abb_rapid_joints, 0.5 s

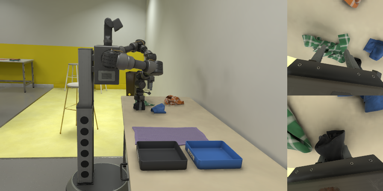R joints 82 -20 -114 95 -69 -10 8, 321 98 837, 0 2 -100, 29 -96 -2, 34. L joints 111 41 -125 123 -64 2 -4, 441 298 973, 0 0 -100, 17 -99 0, 60. Torso joints 784. Base. Camera 56 -1819 1385, 15 96 -22, 99 -14 5
T_ROB_R: MoveAbsJ [81.5,-19.7,-113.8,95.3,-69.0,-10.1,8.1], vmax, fine, tool0;
T_ROB_R: g_MoveTo 33.8;
T_ROB_L: MoveAbsJ [111.0,41.5,-125.5,122.7,-64.1,2.0,-3.5], vmax, fine, tool0;
T_ROB_L: g_MoveTo 60.0;
Set_torso [783.6];
Set_base [0.0,0.0,0.0];

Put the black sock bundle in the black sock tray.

T_ROB_R: MoveAbsJ [83.8,-18.3,-111.5,99.2,-70.8,-9.1,11.0], vmax, fine, tool0;
T_ROB_R: g_MoveTo 29.8;
T_ROB_L: MoveAbsJ [111.0,41.5,-125.4,122.7,-64.2,2.0,-3.5], vmax, fine, tool0;
Set_base [0.2,0.0,0.0];
